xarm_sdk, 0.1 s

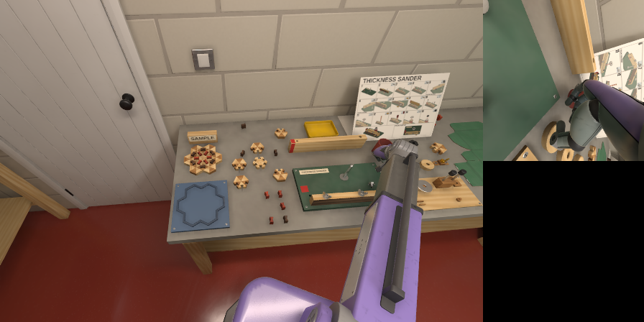R 788 -204 33, 11 -51 -85, 83 52 -21, 16, tips 17 23 104, 17 72 105, 7 36 87, -9 31 78, -19 32 70. Base. Camera 27 195 831, 57 20 -80, 33 -94 0
arm.set_servo_cartesian([787.6, -204.3, 33.1, -166.4, 28.8, 128.5])
arm.set_gripper_position(146)
arm.move_thumb(16.5, 23.2, 103.8)
arm.move_index(17.0, 72.4, 105.2)
arm.move_middle(6.5, 36.0, 87.0)
arm.move_ring(-8.6, 31.4, 78.1)
arm.move_little(-18.5, 32.3, 70.3)
base.move(0.0, 0.0, 0.0)

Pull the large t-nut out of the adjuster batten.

arm.set_servo_cartesian([786.7, -218.5, 34.9, -164.2, 34.1, 107.1])
arm.move_thumb(16.4, 23.1, 103.7)
arm.move_index(16.9, 72.7, 105.1)
arm.move_middle(5.7, 36.8, 86.8)
arm.move_ring(-8.6, 31.4, 77.8)
arm.move_little(-18.1, 32.7, 70.2)
base.move(-0.1, -0.1, 0.0)
